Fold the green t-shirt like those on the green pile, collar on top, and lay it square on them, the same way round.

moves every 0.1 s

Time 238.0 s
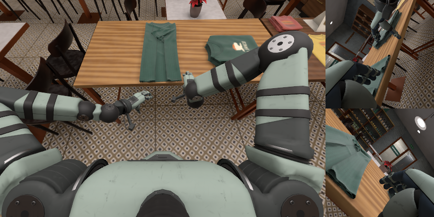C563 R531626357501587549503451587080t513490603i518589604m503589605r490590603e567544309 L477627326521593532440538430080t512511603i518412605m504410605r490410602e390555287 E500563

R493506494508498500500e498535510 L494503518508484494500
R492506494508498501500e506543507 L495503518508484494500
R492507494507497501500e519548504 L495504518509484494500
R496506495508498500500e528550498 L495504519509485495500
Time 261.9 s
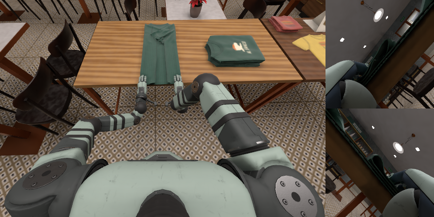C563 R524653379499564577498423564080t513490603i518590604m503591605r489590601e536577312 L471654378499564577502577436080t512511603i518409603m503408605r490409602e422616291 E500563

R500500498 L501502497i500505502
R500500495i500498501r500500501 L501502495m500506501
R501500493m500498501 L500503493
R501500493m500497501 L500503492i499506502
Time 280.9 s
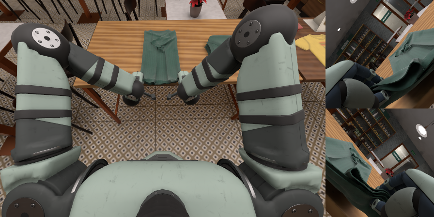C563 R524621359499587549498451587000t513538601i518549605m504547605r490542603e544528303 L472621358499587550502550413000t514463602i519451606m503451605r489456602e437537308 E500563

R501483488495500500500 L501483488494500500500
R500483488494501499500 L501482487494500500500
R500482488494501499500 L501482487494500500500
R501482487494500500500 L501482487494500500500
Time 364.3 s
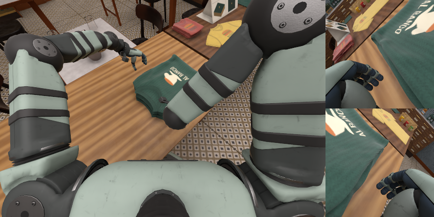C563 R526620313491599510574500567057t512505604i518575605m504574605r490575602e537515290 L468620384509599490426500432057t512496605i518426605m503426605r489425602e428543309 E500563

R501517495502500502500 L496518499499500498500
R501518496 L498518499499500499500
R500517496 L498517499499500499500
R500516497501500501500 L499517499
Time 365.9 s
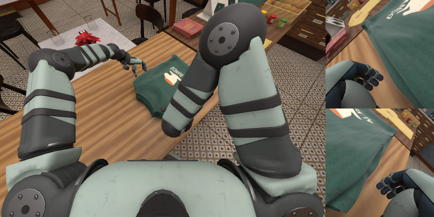C563 R526632312488598513574500567057t512505604i518575605m504574605r490575602e526526296 L466632384511598487426499432057t512496605i518426605m503426605r489425602e428554311 E500563

R501499501 L502499498
R500499503 L504499497
R499499504e507502505 L505499496
R499499504e507502504 L505499495
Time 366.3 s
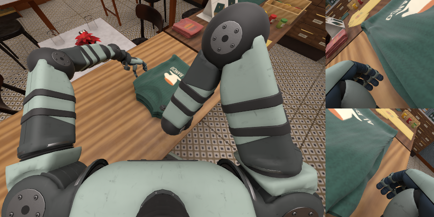C563 R526632313488598513574500567057t512505604i518575605m504574605r490575602e528526297 L467632383511598487426500432057t512496605i518426605m503426605r489425602e428553311 E500563

R498499505 L505499495
R497499505 L506498494
R497499505 L506497494
R496498505 L506497494
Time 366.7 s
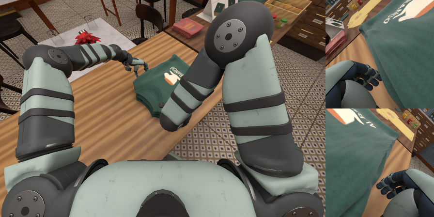C563 R525631316488598513574500567057t512505604i518575605m504574605r490575602e529526297 L469632381511598487426500432057t512496605i518426605m503426605r489425602e428551311 E500563

R496498505 L506497493
R495497505 L506497493
R496497504 L505497493
R496497504 L505496494
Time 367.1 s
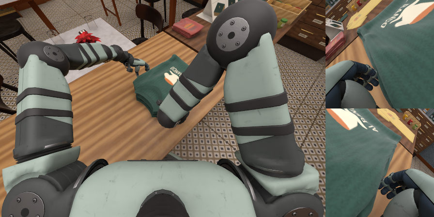C563 R522630318488598513574500567057t512505604i518575605m504574605r490575602e529525297 L472631379511598487426500432057t512496605i517426605m503426605r489425602e428548310 E500563

R496497504 L505496494
R496496504 L505496495
R497496503 L505496495
R497496502 L504496495
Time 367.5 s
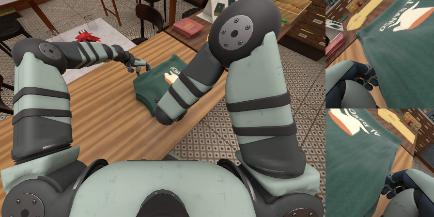C563 R521629320488598513574500567057t512505604i517575605m504574605r490575602e530525296 L473629377511598487426499432057t512496605i517426605m503426605r489425602e428546309 E500563

R497497502 L504496495
R498497502 L503497496
hold
hold
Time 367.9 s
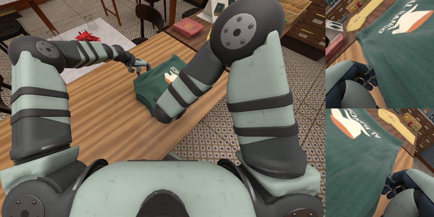C563 R520628321488598513574500568057t512505604i517575605m504574605r490575602e530524296 L474629376511599487427500432057t512496605i517426605m503426605r489425602e428545309 E500563

R503499496 L499498501
R506498494 L496498504
R508497492 L494497506
R508497490 L492497507
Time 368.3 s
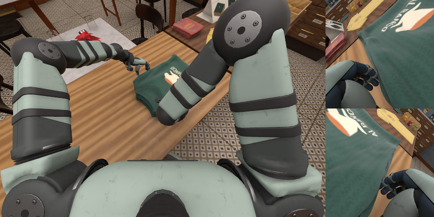C563 R522627319488598513574500567057t512505604i517575605m504574605r490575602e531523295 L472628378511598487426499432057t512496605i517426605m503426605r489425602e428546309 E500563

R509496490 L492496508
R509495490 L492496508
R509495490 L492494508
R509495491 L493494507
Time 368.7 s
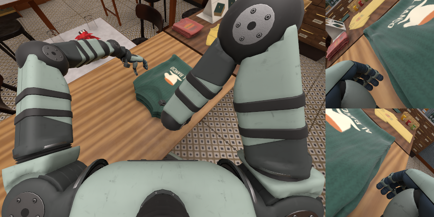C563 R525626315488598513574500567057t512505604i517575605m504574605r490575602e532521294 L468626382511598487426499432057t512496605i517426605m503426605r489425602e428548310 E500563

R508495492 L494494506
R506495493 L496495504
L498496502
hold
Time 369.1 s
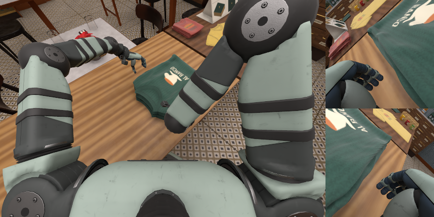C563 R527624313488598513574500568057t512505604i517575605m504574605r490575602e533519293 L466625384511598487426499432057t512496605i517426605m503426605r489425602e428549310 E500563

hold
hold
R502502500 L502502499500500499500
R503504502501500501500 L503505500
R503506503 L504506501499500499500
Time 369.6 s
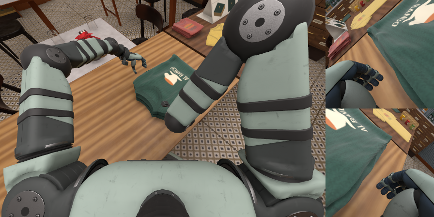C563 R528625314488598514574500568057t512505604i517575605m504574605r490575602e533520294 L467626384512598487426500432057t512496605i517426605m503426605r489425602e428551311 E500563

R503507504501500501500 L505506502499500499500
R503507504501500501500 L505507500499500499500
R502506504502500501500 L505506500499500499500
R502506504502500502500 L505506499498500498500
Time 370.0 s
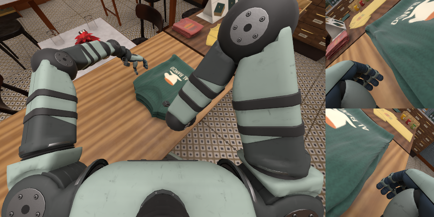C563 R528628316487598515574500567057t512505604i517575605m504574605r490575602e532523296 L469629385514598485426500432057t512496605i517426605m503426605r489425602e429554312 E500563

R502505504 L505505498
R502504504501500502500 L506503497499500499500
R500503504502500502500 L507500496499500499500
R499501505 L507500494
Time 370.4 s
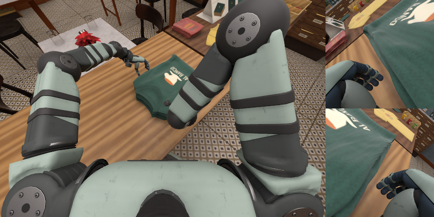C563 R529630318484597517574500567057t512505604i517575605m504574605r490575602e533525298 L471631385516597483426500432057t512496605i517426605m503426605r489425602e430557312 E500563

R497499505 L506499492
R495499506 L507498491
R493499506 L507498490
R493498506 L507498491
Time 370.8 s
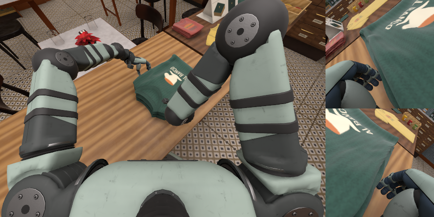C563 R526630321484597518574500567057t512505604i517575605m504574605r490575602e533525298 L474631381516597482426500432057t512496605i517426605m503426605r489425602e430553312 E500563

R493498506 L507498492
R494498506 L507498492
R494498506 L507497492
R495497505 L507497492
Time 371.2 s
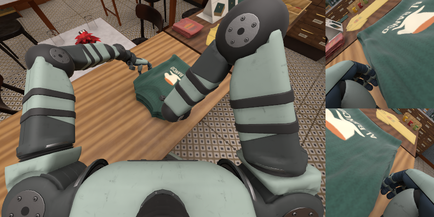C563 R524629324484597517574500567057t512505604i516575605m504574605r490575602e533525298 L476630379516597483427500432057t512496605i516425605m503426605r489425602e429550311 E500563

R494497505 L507498492
R495498505 L507499492i502500500
R496498505 L508498492t502500500
R496498504t502500500 L507498493t504500500
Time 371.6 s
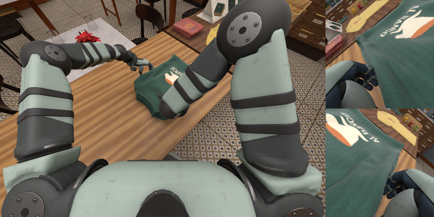C563 R522628326484597517574500567058t512504604i517575605m503574605r490575602e533524297 L478629377516597483427500432058t508497604i518425605m503426605r489425602e430548310 E500563

R496498503m501501501 L506499494t506499500
L503499496t504499500
Lt501500500
Rm500501500 L501500498t499500500
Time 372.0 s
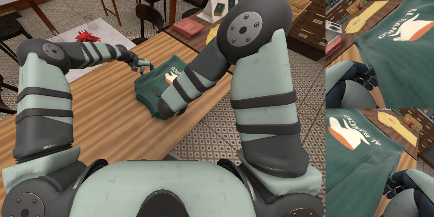C563 R521628327484597518574500567058t513504604i517575605m504575606r490575602e533524297 L479628376516597483427500432057t514496604i518425605m503426605r489425602e430547310 E500563

L500500499
R504500496i501499501e503502503 L498500502
R507499493500500499500e504501503 L495500506
R509498491i500499500 L493499508501500501500
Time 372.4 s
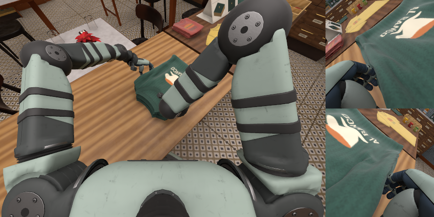C563 R522628326484597517574500568058t513504604i518574606m504575605r490575602e534525298 L478629377516597482426500432058t513496604i518425605m503425605r489425602e430548310 E500563

R510498490499500499500m500499500 L492498509
R511498489499500499500 L491497510502500501500
R511497488499500499500i500501500 L490496509
R510496487499500499500 L489495509501500502500
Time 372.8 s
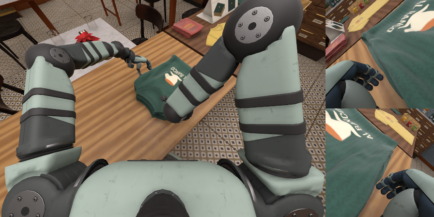C563 R527627321486598516574500568058t513504604i518574605m504575605r490575602e535523297 L474628382515598484426500432058t513496604i518425605m503425605r489425602e430550311 E500563

R509495487498500499500 L489495508501500502500
R508494488498500498500 L490493506502500502500
R507493489 L490492505
R505493490499500499500 L492491504502500501500
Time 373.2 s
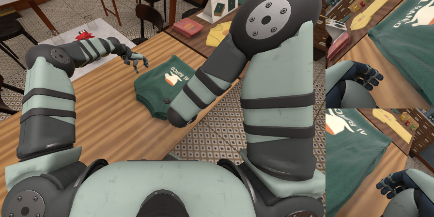C563 R529625316487598514574500568058t513504604i518575605m504575605r490575602e536520295 L469625385513598486426500432058t513496604i518425605m503425605r489425602e429551311 E500563

R504493492499500499500 L494493503
R503496495 L497494502501500501500
hold
hold
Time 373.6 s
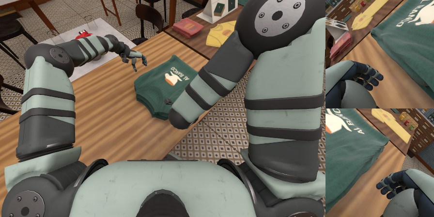C563 R530623315488598513574500568058t513504604i518575605m504575605r490575602e537518294 L468624386512599487426500432058t513496604i518425605m503425605r489425602e429550311 E500563

hold
R497491503498500498500t500499501i500501500m500501500r500501500 L504491494502500501500t500501500i500499500m500499500r500499500
R494482506497500497500 L508482490503500503500
R493480508496500496500t500496500i500504500m500504500r500504500 L510479488504500504500t500505500i500496500m500496500r500496500
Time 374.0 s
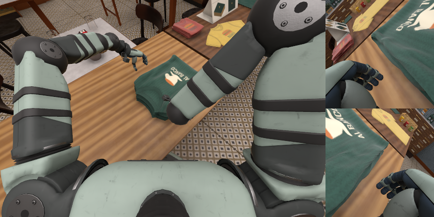C563 R529619317491599510574500568060t513503605i518576605m504575605r490576602e539516291 L469619384509599490426500432059t513496604i518424605m503424605r489424602e429545309 E500563

R493484509496500496500t500498500i500502500m500502500r500502500 L512483487504500504500t500501500i500499500m500499500r500499500
R493489511496500496500t500495500i500504500m500505500r500504500 L511488488504500504500t500504500i500497500m500497500r500497500
R491493512496500496500t500498500i500502500m500502500r500502500 L511493488504500504500t500501500i500499500m500499500r500499500e502485494
R490497514497500497500t500496500i500505500m500505500r500505500 L512497486503500503500t500505500i500496500m500495500r500495500
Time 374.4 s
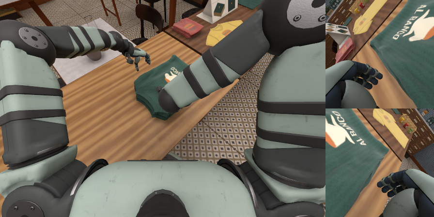C563 R525615322497600504573500568068t513499605i518580606m503580605r490580602e539514290 L474615379504600496426500432066t513500604i518421605m503422605r489421602e430536306 E500563

R488500516498500498500t500498500i500502500m500502500r500503500 L514499484502500502500t500501500i500499500m500499500r500499500
R487503517t500495500i500505500m500505500r500505500 L515501483502500502500t500504500i500496500m500496500r500496500
R487504517499500499500t500496500m500504500r500504500 L515503484502500502500t500505500i500494500m500494500r500494500
R489505514499500498500 L513504486t500505500
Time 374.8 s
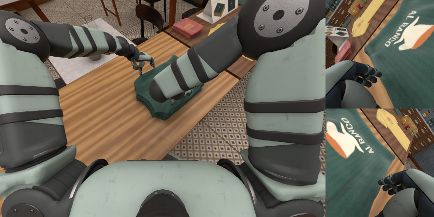C563 R520616329499600501574500568079t513493604i518586605m503585606r489586602e535517292 L479617373501600499426500432078t512506604i518415605m503415606r489415602e432531304 E500563

R492505510499500498500t500499500 L509505489501500501500
R495507505 L505507494501500501500
R499510501 L503510497
R500514499 L502514498
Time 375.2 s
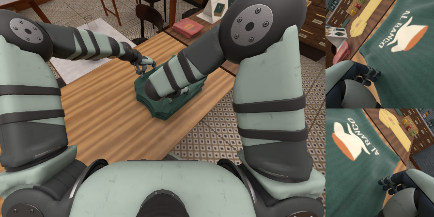C563 R518620331500600500574500568080t513493604i518586605m503586605r489586602e531520293 L481620371500600500427500432080t512507604i518414605m503414605r489413602e434531304 E500563

R500517499 L501517498
R500517499 L501518499
R500516499 L501516499
R500512499 L501512498
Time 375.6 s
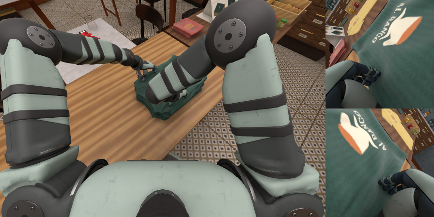C563 R518627332500600501574499568080t512493604i518586605m503586605r490586602e529525296 L481627371500600500426500432080t512508604i518414605m503414605r489413602e434535307 E500563

R501509499m500501500 L500509498
L500508498
R501506499
Li499500500m501501500
R501505499 L500506498t502499501
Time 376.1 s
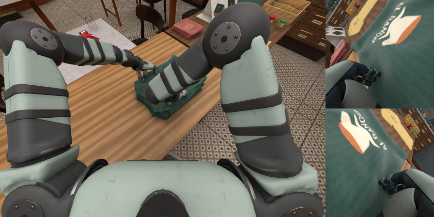C563 R518627333500600501574499567080t512492604i518586605m504586605r490586602e528527298 L482628372501600501426501432080t512508604i518414605m503414605r489413602e434537308 E500563

R501501499 L500502498
R501495500 L501496499
R503487501 L502488500
R504480501i500500499 L504480501
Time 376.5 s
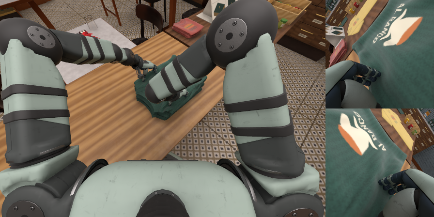C563 R518625332500600500574500568080t512492604i518586605m503586605r490586602e530524296 L482626371500600500426500432080t513507604i517414605m504414605r489413602e435535306 E500563

R505477501e513488495 L505476502
R507478503 L507477503i501500500
R515483512 L515482511502500502500t499500500
R524487522 L525486520504500504500
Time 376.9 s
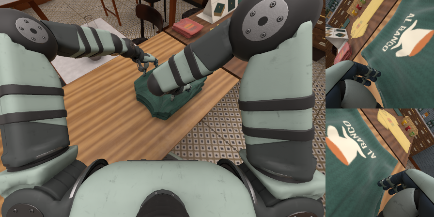C563 R521616335500600500574500568079t512493604i518583606m503587605r490586602e536519294 L485617375499600501426500432080t513507604i518414605m504414605r489413602e438531305 E500563

R533490530 L534491528504500504500
R537493532 L537494531504500504500
R534497529 L534498528504500504500
R529501525 L530500524504500503500
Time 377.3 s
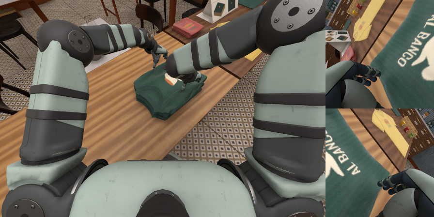C563 R535613347500600500573500568079t512493604i518582606m503587605r490586602e545518295 L499614386493600506426499432080t513507604i518414605m504414605r489413602e452538308 E500563

R524503522500500499500 L525503521504500503500
R522505520 L522505519504500503500
R517506516 L518507514504500502500
R513508510 L514508509503500502500
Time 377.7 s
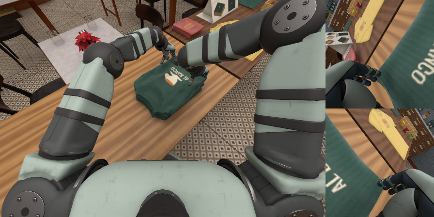C563 R544615356500600500573500568079t512493604i518582606m503587605r490586602e550522298 L509616395490599511426500432080t513507604i518414605m504414605r489413602e464551310 E500563

R507509505 L507509505
R503511502 L503511501
R500514500 L500514500501500500500
R500516500 L500517499
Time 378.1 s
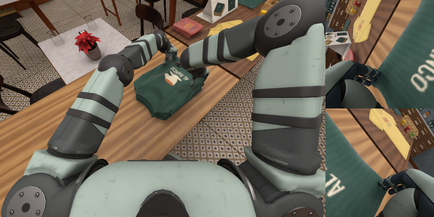C563 R547621358500600500573500568079t512493604i518582606m503587605r490586602e551525301 L511621397488599512426500432080t513507604i518414605m504414605r489413602e468559311 E500563

R500517500 L500518499
R500516499 L500516499
R500512499 L499512498
R500508499 L499509497m499500500
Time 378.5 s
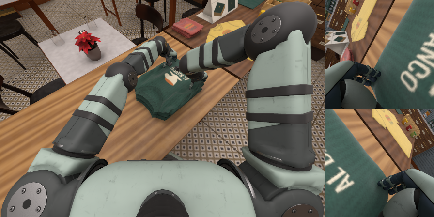C563 R547626359501600500574499568080t512492604i518583606m503587605r490586602e550529304 L512627398489598513426501432080t512508604i518414605m504414605r489413602e469565311 E500563

Ri500504499m500499500
Ri500505498 Lt501499500i500501500
Lm500500501
hold
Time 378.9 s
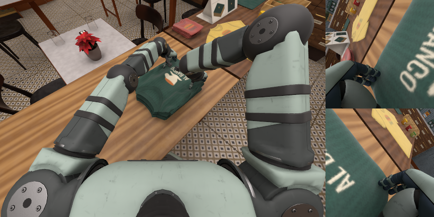C563 R547627360501600501574499568080t512492604i517584606m503586605r489586602e550530305 L512627399489598514426501433080t512509604i517413605m503414605r489413602e470566312 E500563

R499502498i500504498 L498504497t502498501
R499497498 L498499496
R498489497i500505497 L498490494i500502501
R498480495t501501500i501505497 L497480492t502498501
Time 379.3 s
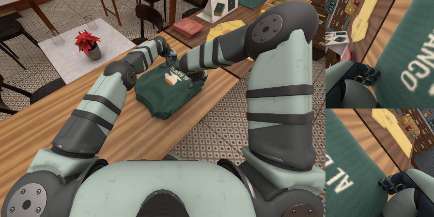C563 R547625358500600500574500568080t512493604i517585606m503586605r489586602e550528303 L511626397488598513426500433080t512507604i517413605m503413606r489413602e468562311 E500563

R497471493i501503499 L497470491
R497469492i500501500 L497467491t500501500
R498479495t500499500 L498478493i500499500
R499492498 L498492497t499501500
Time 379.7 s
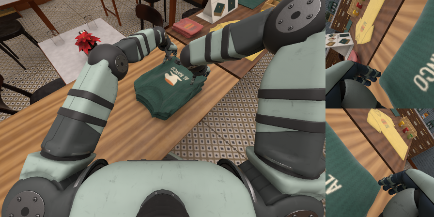C563 R546614356500600500573500568080t513493604i518586605m503586605r489586602e551521298 L511615395488598513426500432080t513507604i517415606m503414606r489413602e466550310 E500563

hold
hold
hold
hold
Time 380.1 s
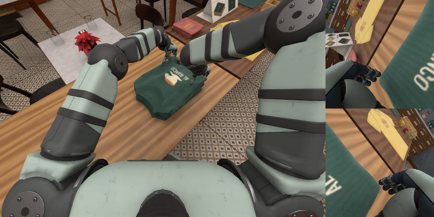C563 R546614356500600500573500568080t513492604i517586605m503586605r489586602e551521297 L511615395488598513426500432080t513507604i517415605m503414606r489413602e466550309 E500563

R499498497 L499498497
L498498497
R499499498
hold
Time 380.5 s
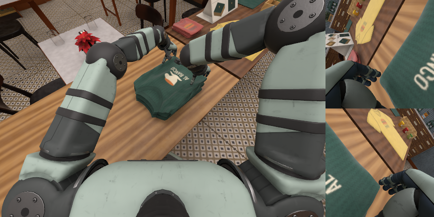C563 R545614356500600500573500568080t513492604i517586605m503586605r489586602e551520297 L510614395488598513426500432080t513507604i517415605m503414606r489413602e466549310 E500563

hold
hold
R499493499 L499492498
R500487499 L498483497
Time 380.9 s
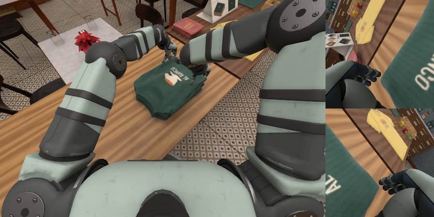C563 R545612356500600500573500568080t513493604i517586605m503586605r489586602e551520297 L510613394488598513426500432080t513507604i517415605m503414606r489413602e466548309 E500563

R500483498 L497476496
R500481497 L497474496
R501479497 L496475495
R502479497 L495476494
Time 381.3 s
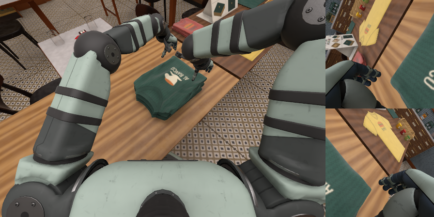C563 R546604355500600500573500568080t513493604i517586605m503586605r489586602e552516293 L509603393488598513426500432080t513507604i517415605m503414606r489413602e464542308 E500563

R503480496 L493477493499499499500
R503480494 L491479490499498498500
R503481491500499500500 L489482486498497498500
R503482488500497500500e511491490 L486483482498497498500
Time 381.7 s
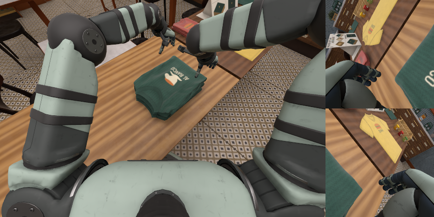C563 R547596353500600500572500569080t513493604i517586605m503586605r489586602e554511288 L505595389490599510429500430080t513507604i517415605m503414606r489413602e460533305 E500563

R504483485500497500500 L484484478498497498500e479477490
R505485483500497500500 L483486477498497498500
R505487482500497500500 L482489477498498499500
R505489482500497500500 L482492477498498499500
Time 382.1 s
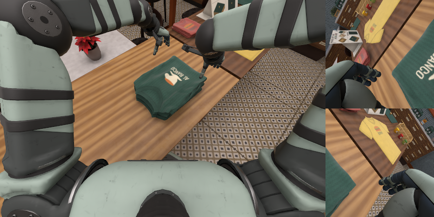C563 R549591346500600500569500572080t513493604i517586605m503586605r489586602e560506282 L498589380492599508431500427080t513507604i517415605m503414606r489413602e451522299 E500563

R505491483 L484495478498498498500
R504493486500498500500 L486497481
R502496491 L492498488
L497499495
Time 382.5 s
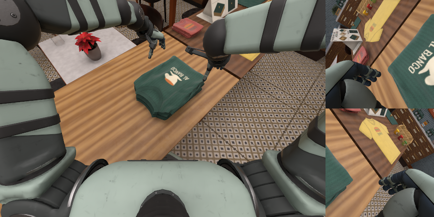C563 R551588341500600501567500574080t513493604i517586605m503586605r489586602e564504277 L493588374494600506432500426080t513507604i517415605m503414606r489413602e445517295 E500563

hold
hold
hold
hold
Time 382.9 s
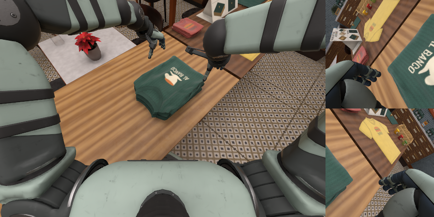C563 R550589341500600500567500574080t513493604i517586605m503586605r489586602e563504276 L493588374494600506432500426080t513507604i517415605m503414606r489413602e444517295 E500563

R499499499 L500500500
hold
R500500500
hold
